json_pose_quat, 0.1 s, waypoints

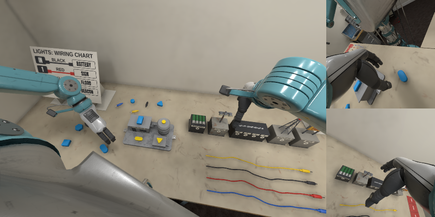R 463 -47 263, 0 0 -100, 100 0 0, 96, tips 15 -12 123, 21 106 124, 4 106 125. L 226 377 98, 1 0 -100, 15 99 0, 61, tips 15 -9 125, 21 -85 125, 4 -85 126. Base. Head 29 52. Camera 111 36 610, 55 30 -78, 48 -88 0
{"right": {"position": [0.463, -0.047, 0.263], "rotation": [0.000, -0.707, -0.707, 0.000], "gripper": 0.096, "thumb": [0.015, -0.012, 0.123], "index": [0.021, 0.106, 0.124], "middle": [0.004, 0.106, 0.125]}, "left": {"position": [0.226, 0.377, 0.098], "rotation": [0.003, 0.076, 0.997, 0.001], "gripper": 0.061, "thumb": [0.015, -0.009, 0.125], "index": [0.021, -0.085, 0.125], "middle": [0.004, -0.085, 0.126]}, "base": [0.000, 0.000, 0.000], "head": [0.500, 0.899]}

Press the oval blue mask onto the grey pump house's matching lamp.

{"left": {"position": [0.201, 0.390, 0.058], "rotation": [0.001, 0.161, 0.987, 0.003]}, "head": [0.499, 0.893]}
